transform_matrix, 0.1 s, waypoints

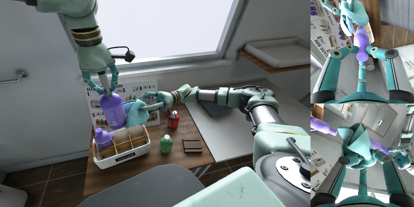R 461 -122 316, -8 99 7, 1 -7 100, 12, tips 0 0 145, 15 12 150, -17 13 143. L 450 -16 459, 0 0 -100, -100 -9 0, 20, tips 0 19 145, 15 -8 146, -16 -9 146. Base. Head -23 46. Camera 101 -34 724, 64 -27 -72, -39 -92 0
right matrix: -0.996 0.009 -0.085 0.461 -0.085 -0.069 0.994 -0.122 0.004 0.998 0.070 0.316; gripper: 0.012; thumb: 0.000 0.000 0.145; index: 0.015 0.012 0.150; middle: -0.017 0.013 0.143
left matrix: 0.087 -0.996 0.005 0.450 -0.996 -0.087 -0.003 -0.016 0.004 -0.005 -1.000 0.459; gripper: 0.020; thumb: 0.000 0.019 0.145; index: 0.015 -0.008 0.146; middle: -0.016 -0.009 0.146
base: 0.000 0.000 0.000
head: -0.401 0.800

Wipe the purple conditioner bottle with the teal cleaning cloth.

right matrix: -0.996 0.003 -0.092 0.462 -0.092 -0.066 0.994 -0.122 -0.003 0.998 0.066 0.316; gripper: 0.020; thumb: 0.000 0.024 0.127; index: -0.024 -0.014 0.117; middle: 0.000 0.000 0.131
left matrix: 0.087 -0.996 0.005 0.450 -0.996 -0.087 -0.004 -0.015 0.004 -0.004 -1.000 0.459; gripper: 0.006; thumb: 0.000 -0.005 0.132; index: -0.015 0.010 0.123; middle: 0.014 0.008 0.124
